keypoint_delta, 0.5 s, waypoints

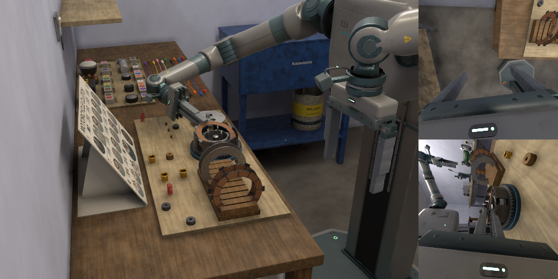R -34 655 1379, 68 26 -69, -18 97 18, 10. L 275 472 766, 0 100 0, -41 0 91, 128. Base. Camera 1552, -1 46 89, 100 2 0

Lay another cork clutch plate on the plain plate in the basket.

R484458512499502499497511502 L500500500500500500500500500 B500500500
